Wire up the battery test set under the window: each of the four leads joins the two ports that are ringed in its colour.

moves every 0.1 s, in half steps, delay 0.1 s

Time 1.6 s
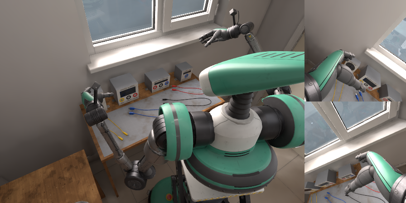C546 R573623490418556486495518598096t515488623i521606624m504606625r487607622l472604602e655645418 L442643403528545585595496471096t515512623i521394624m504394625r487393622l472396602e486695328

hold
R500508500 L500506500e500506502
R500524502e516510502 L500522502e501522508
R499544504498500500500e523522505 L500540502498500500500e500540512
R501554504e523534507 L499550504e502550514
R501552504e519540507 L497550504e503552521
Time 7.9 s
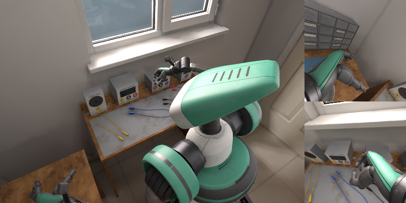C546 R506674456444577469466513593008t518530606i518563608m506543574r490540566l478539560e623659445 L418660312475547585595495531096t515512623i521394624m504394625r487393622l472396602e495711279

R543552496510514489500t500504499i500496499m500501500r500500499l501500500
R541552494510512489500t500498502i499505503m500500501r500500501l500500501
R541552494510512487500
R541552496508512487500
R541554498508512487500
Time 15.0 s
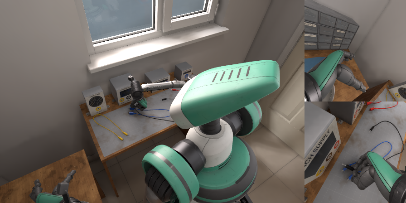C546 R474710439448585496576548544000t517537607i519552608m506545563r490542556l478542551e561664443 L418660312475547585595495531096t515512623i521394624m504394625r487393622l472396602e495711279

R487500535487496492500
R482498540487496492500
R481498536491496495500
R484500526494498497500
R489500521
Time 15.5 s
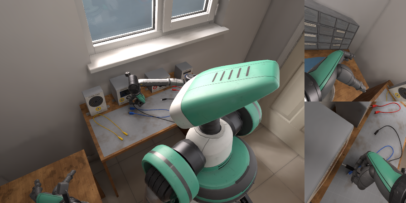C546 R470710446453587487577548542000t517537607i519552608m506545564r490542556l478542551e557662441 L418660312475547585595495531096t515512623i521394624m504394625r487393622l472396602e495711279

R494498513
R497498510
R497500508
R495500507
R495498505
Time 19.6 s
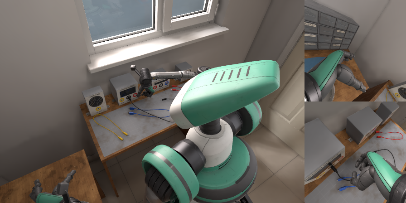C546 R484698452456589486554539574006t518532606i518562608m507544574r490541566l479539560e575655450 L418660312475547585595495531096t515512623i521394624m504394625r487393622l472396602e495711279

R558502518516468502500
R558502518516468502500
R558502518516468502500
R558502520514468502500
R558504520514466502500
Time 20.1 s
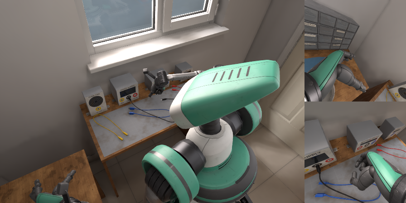C546 R500699457458590487528527592006t518532606i518562608m507544574r490541566l479539560e598654453 L418660312475547585595495531096t515512623i521394624m504394625r487393622l472396602e495711279

R558506518516466502500
R556508518516468504500
R556512518516468504500
R556516518516468502500
R552520517516468502500
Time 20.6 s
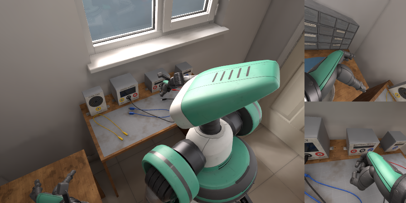C546 R516701462460591488498513599006t518532606i518562608m507544574r490541566l479539560e622652447 L418660312475547585595495531096t515512623i521394624m504394625r487393622l472396602e495711279

R544528518514470504500
R534536517512476504500
R522542515508486501500
R510542514504492501500
R500536512
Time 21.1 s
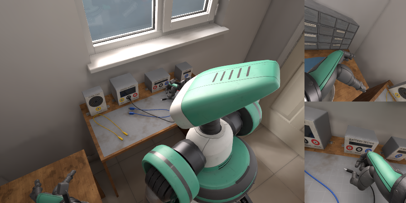C546 R526709467461591489474501597006t518532606i518562608m507544574r490541566l479539560e636650440 L419660312475547585595495531096t515512623i521394624m504394625r487393622l472396602e495711279

R497524508
hold
hold
hold
hold
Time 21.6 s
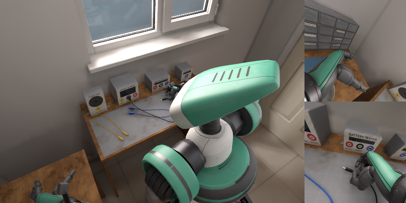C546 R526715468461591489473500596006t518532606i518562608m507544574r490541566l479539560e635651440 L419660312475547585595495531096t515512623i521394624m504394625r487393622l472396602e495711279

R498506500
R498516500
R498522500
R498524498502500502500
R498522498
R500516500
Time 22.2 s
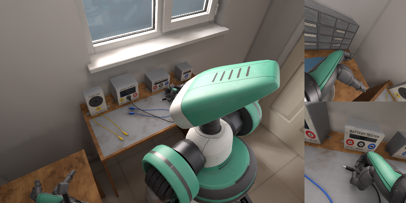C546 R526719468460591489473499596006t518532606i518562608m507544574r490541566l479539560e634653441 L418660312475547585595495531096t515512623i521394624m504394625r487393622l472396602e495711279

hold
hold
hold
Rt500502500i500497500
Rt500505500i501495500
hold
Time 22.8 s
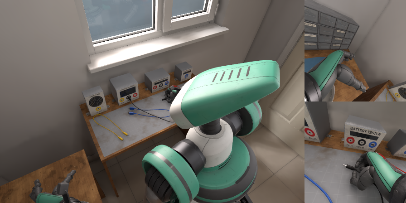C546 R526721468460591490473499596005t518532606i518560608m507544574r490541566l479539560e634653441 L419660312475547585595495531096t515512623i521394624m504394625r487393622l472396602e495711279

Ri501495500
Ri500495500
Rt500501500i500495500
Rt500499500i500499499
Rt500505497i501494496m500500497r500500498l500500498
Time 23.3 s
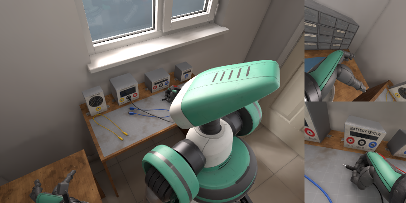C546 R526721468460591490473499596000t518536606i519554608m507544574r490541566l479539560e634653441 L418660312475547585595495531096t515512623i521394624m504394625r487393622l472396602e495711279

Rt501509495i502491494r500500497
Ri502491495m500500497l501500497
Rt500506498i501495498m500500497r500500497
R502490500t500503499i499497499m500500497r500500497l501500498
R504478501i499497499m500500497r500500497l500500498
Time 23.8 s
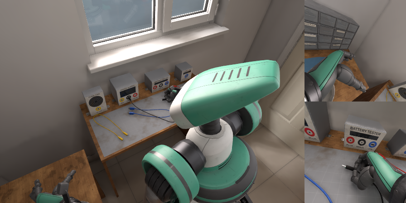C546 R526721468460591489473499596000t518537606i520553607m507544570r490540562l480539556e634653441 L419660312475547585595495531096t515512623i521394624m504394625r487393622l472396602e495711279

R506468503498504500500t500504498i500496498m500500497r500500497l500500498
R506468503496508499500m500500497l500500498
R506476501492514499500
R504484501490522501500m500500497r499501498l500501498
R502486500488530500500
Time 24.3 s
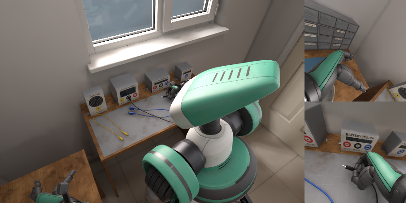C546 R527714469459591489481503598000t517536606i519553608m507544566r491540559l479540553e635651440 L419660312475547585595495531096t515512623i521394624m504394625r487393622l472396602e495711279

R502486500484534500500
R502484500484534500500
R504486501484534500500m500501500r500502499l500501499
R504486501484534500500
R502486500484534500500
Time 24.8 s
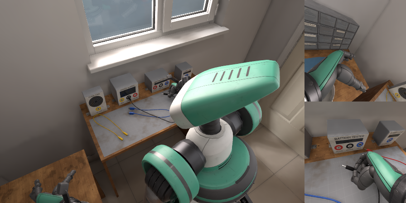C546 R528710469455589489512518598000t517536606i519553608m507544564r490542557l478541552e632652442 L418660312475547585595495531096t515512623i521394624m504394625r487393622l472396602e495711279

R502484500484534500500
R502484500484534500500
R502484500484534500500e480494511
R502484500484534500500
R502484500486534498500
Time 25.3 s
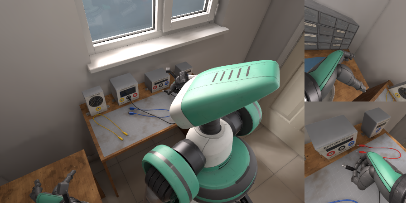C546 R528706469451587491544533583000t517536606i519553608m507545564r490543556l478541551e626652445 L419660312475547585595495531096t515512623i521394624m504394625r487393622l472396602e495711279

R500488498484534498500
R500494500484534500500
R499498504484534500500
R499504504486532500500
R499510504486530500500
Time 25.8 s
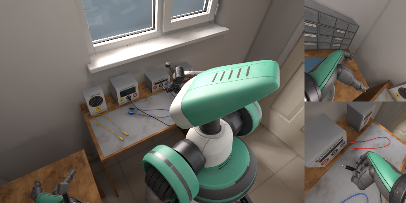C546 R528705470449586494567544560000t517536606i519553608m507545564r490543556l478541551e620653448 L418660312475547585595495531096t515512623i521394624m504394625r487393622l472396602e495711279

R500512502488526500500
R500510502490522499500
R498514502494514499500
R498518502
R500514502500502500500
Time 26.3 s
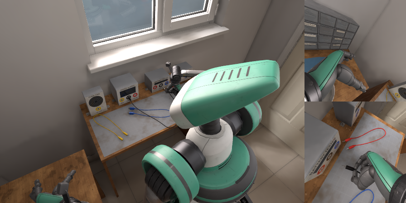C546 R528708470449586496576548545000t517536606i519553608m507545564r490543556l478541551e617654449 L418660312475547585595495531096t515512623i521394624m504394625r487393622l472396602e495711279

hold
hold
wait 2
R495502509500504500500
R489506521500510500500
R484510528500514500500
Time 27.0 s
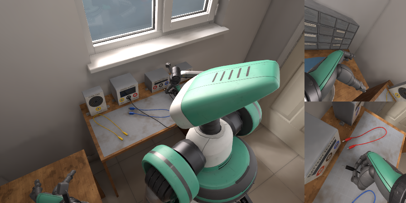C546 R528709471448586497577547543000t517536606i519553608m507545564r490543556l478541551e616655449 L419660312475547585595495531096t515512623i521394624m504394625r487393622l472396602e495711279

R481508532500516500500
R484504530
R486500524502504500500
R489498519502502500500
R492498515
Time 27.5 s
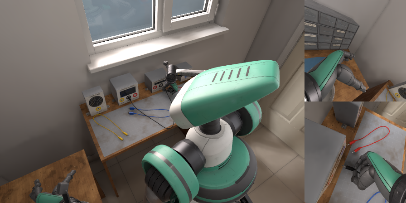C546 R523711479448586502580547536000t517536606i519553608m507545564r490543556l478541551e610657450 L418660312475547585595495531096t515512623i521394624m504394625r487393622l472396602e495711279

R495500509
R495500507
R497500508
R497498508
R497498506
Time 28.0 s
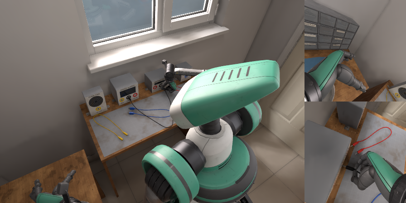C546 R522711482449586503581547535000t517536606i519553608m507545564r490543556l478541551e607657451 L418660312475547585595495531096t515512623i521394624m504394625r487393622l472396602e495711279

R495498505
Rt501505498i501495498
R497500504t502506498i501494497
Rt502507497i501493496m500500499
Rt503508496i502492495
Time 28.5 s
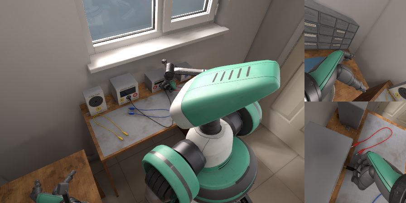C546 R521711483449586503581547535000t516537606i519553608m507545564r490543556l478541551e607657451 L419660312475547585595495531096t515512623i521394624m504394625r487393622l472396602e495711279

Rt503512494i503489493
R495498505t504519488i504482487m500500501l500500501
R493496509t505525483i505477481
R492496513t505525482l501500500
R492496513
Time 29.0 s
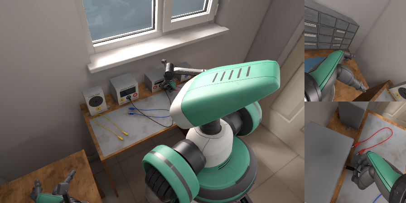C546 R521711483449586503581547535000t516538606i519553608m507545563r490543557l478541552e606657451 L419660312475547585595495531096t515512623i521394624m504394625r487393622l472396602e495711279

R492494513i506476480m500500499r500500499l500500499
R490492517
R487494518
R487494520
hold
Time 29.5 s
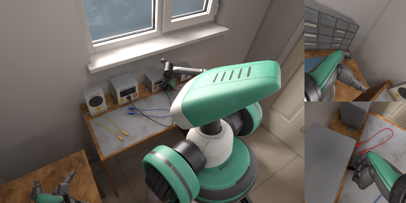C546 R520711485449586502581547535000t515540606i519554609m507545563r490543556l478541551e604657451 L419659312475547585595495531096t515512623i521394624m504394625r487393622l472396602e495711279

hold
hold
R497496506
R502498498t505517488i504481485m500500502r500499502l501500501
R503498496500500500500t503504496i501495494m499499506r500498507l501499503
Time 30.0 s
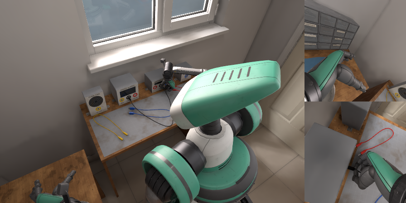C546 R519711485449586503581547535000t515540606i519554609m507545563r490543556l478541551e604657451 L419659312475547585595495531096t515512623i521394624m504394625r487393622l472396602e495711279

Rt502495501i499506499m499497509r500498506l501497506
R500498498t502493501i499508499m500499505l501498507
Ri499507500m500500503r500500502
Rm500500502r500500502
Rt500499500i500500501m500500502r500500502l500500501
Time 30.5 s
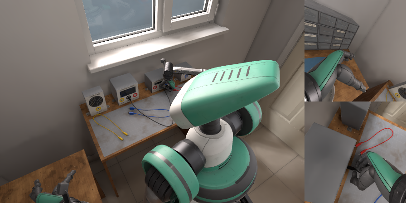C546 R520711485449586503581547535005t517532606i518562607m506543572r490540563l479539559e605657451 L418660312475547585595495531096t515512623i521394624m504394625r487393622l472396602e495711279

R506490497t500499500i500500501m500500502r500500502e508488501
R519470493m500501502r500500502
R524458489504494499500
R520460487510480497500
R516464488515470496500
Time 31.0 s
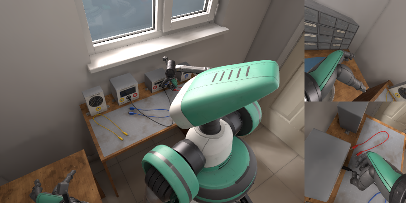C546 R523705483449586503580546539006t517532606i518562608m506543574r490540566l479539559e608654451 L419660312475547585595495531096t515512623i521394624m504394625r487393622l472396602e495711279

R514468488517468496500
R518474490517468496500
R526482500517466494500
R533490509517466494500
R535500513517468496500
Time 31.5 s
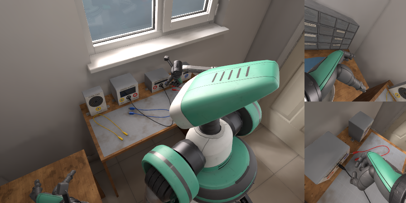C546 R529698481453588502565534568006t517532606i518562608m506543574r490540566l479539559e618651449 L418660312475547585595495531096t515512623i521394624m504394625r487393622l472396602e495711279

R533506513517468496500
R532508515517468496500
R532510515517468494500
R532514515517468494500
R530516514517468496500
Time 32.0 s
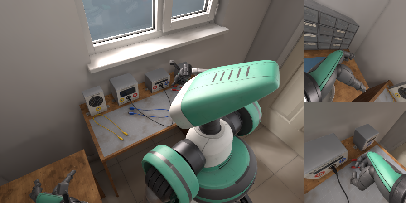C546 R538700485456590502542519589006t517532606i518562608m506543574r490540566l479539559e631649443 L419660312475547585595495531096t515512623i521394624m504394625r487393622l472396602e495711279

R528518514517468496500
R524520514517468496500
R518524513517470496500
R512530512514476498500
R508538513508484499500
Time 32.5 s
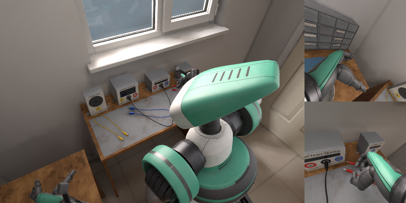C546 R544706489459591504515503599006t517532606i518562608m506543574r490540566l479539559e640648436 L419660312475547585595495531096t515512623i521394624m504394625r487393622l472396602e495711279

R502540512504492499500
R499536510
R497524506
hold
R500500500
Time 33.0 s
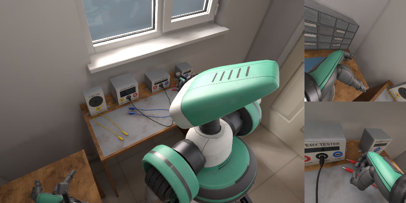C546 R545715491460591504510500600006t517532606i518562608m506543574r490540566l479539559e640649437 L418660312475547585595495531096t515512623i521394624m504394625r487393622l472396602e495711279

hold
hold
R498508500
R498516500500502502500
R498522500
R498524500
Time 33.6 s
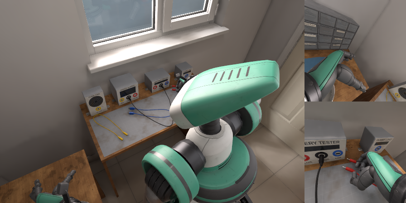C546 R544717491459591504511500599006t517532606i518562608m506543574r490540566l479539559e639650437 L418660312475547585595495531096t515512623i521394624m504394625r487393622l472396602e495711279

R500520500502500500500
R500514500
R500508500
hold
hold
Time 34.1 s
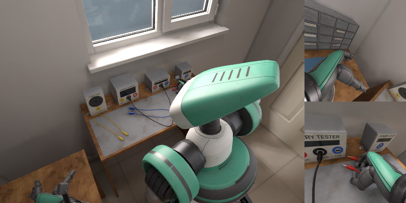C546 R544721491459591505511499599006t517532606i518562608m506543574r490540566l479539559e638651438 L419660312475547585595495531096t515512623i521394624m504394625r487393622l472396602e495711279

Ri500500499
hold
hold
hold
Rt500502501i500498501
Rt500505501i500496501
